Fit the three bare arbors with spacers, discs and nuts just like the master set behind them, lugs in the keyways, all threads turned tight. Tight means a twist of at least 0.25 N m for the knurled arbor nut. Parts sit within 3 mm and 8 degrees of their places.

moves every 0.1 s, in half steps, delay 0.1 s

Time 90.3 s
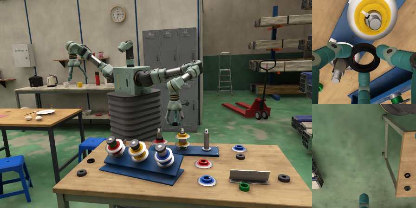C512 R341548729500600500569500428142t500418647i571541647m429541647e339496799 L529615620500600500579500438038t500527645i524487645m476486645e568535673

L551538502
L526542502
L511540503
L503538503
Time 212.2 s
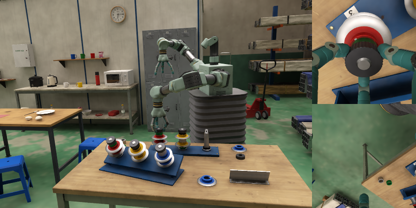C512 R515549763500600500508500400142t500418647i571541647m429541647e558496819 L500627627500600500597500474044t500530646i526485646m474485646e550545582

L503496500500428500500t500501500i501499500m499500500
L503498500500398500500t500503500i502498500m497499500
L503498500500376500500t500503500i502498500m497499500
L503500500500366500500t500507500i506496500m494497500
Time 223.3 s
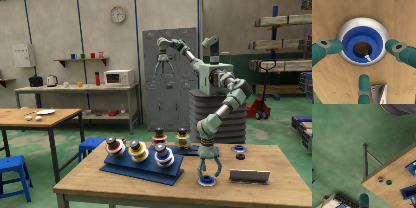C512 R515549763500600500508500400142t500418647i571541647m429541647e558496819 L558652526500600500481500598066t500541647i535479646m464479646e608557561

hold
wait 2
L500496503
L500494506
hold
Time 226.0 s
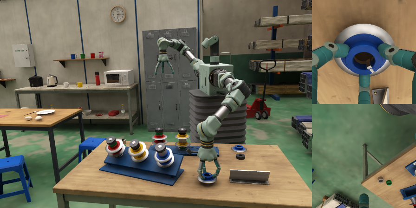C512 R515548763500600500508500400142t500418647i571541647m429541647e558496819 L557654526500600500481500598044t500530645i526484645m473485645e606557561

hold
hold
hold
B503497503
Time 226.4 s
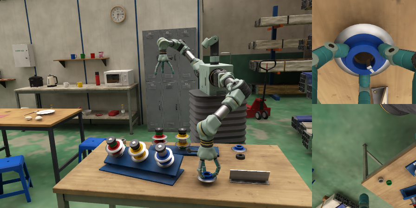C512 R515548763500600500508500400142t500418647i571541647m429541647e558496819 L557653526500600500481500598044t500530645i526484645m473485645e607557561

B509493509
B516487516
B523482523
B530477529
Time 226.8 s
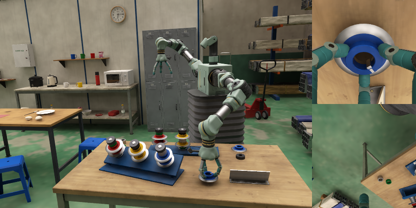C512 R509548762500600500511500401142t500418647i571541647m429541647e551496820 L559654527499600500477500597044t500530645i526484645m473485645e607557563

Li471519483 B535473534
B540470539
B545467544
B549463548
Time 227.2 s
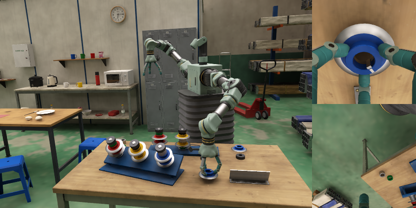C512 R486549762500600500522500402142t500418647i571541647m429541647e525496823 L561653533500600500467500594044t500530645i526484645m473485645e605557572

B552461551
B555460554
B557458555
B558457556
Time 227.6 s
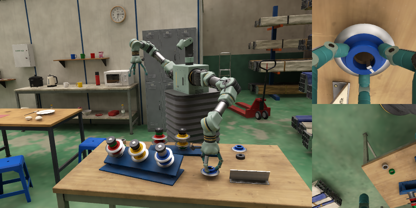C512 R455548756500600500537500407142t500418647i571541647m429541647e485496822 L564653541500600500453500588044t500530645i526484645m473485645e602557587

L501494501 B558458556
B557459555
B555459554
B553461551
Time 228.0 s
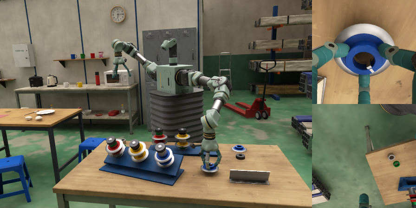C512 R422549744500600500551500414142t500418647i571541647m429541647e441496814 L565653550500600500439500579044t500530645i526484645m473485645e595557601

B550464548
B545467544
B540469540
B535473535
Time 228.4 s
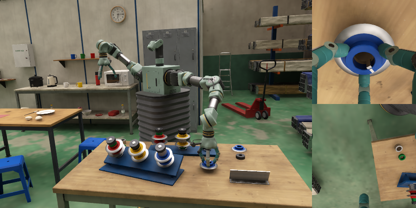C512 R396549729500600500563500422142t500418647i571541647m429541647e404495801 L565653558500600500428500570044t500530645i526484645m473485645e588557613

B529478529
B523482522
B516487516
B509492510
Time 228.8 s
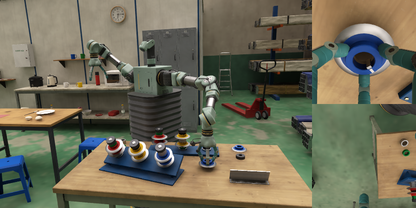C512 R383549720500600500569500428142t500418647i571541647m429541647e383495791 L565653562500600500423500564044t500530645i526484645m473485645e583557620

hold
hold
hold
hold
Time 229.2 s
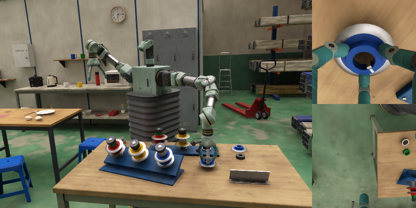C512 R382548719500600500570500428142t500418647i571541647m429541647e379495789 L566653563500600500422500563044t500530645i526484645m473485645e582557622

hold
Li471520483
hold
hold
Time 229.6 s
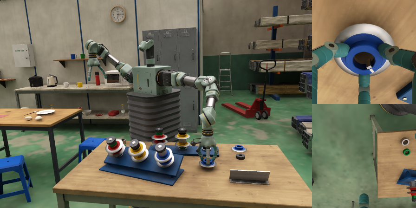C512 R381549718500600500570500428142t500418647i571541647m429541647e379496789 L565654563500600500422500563044t500530645i526485645m473485645e581557622

hold
hold
hold
hold
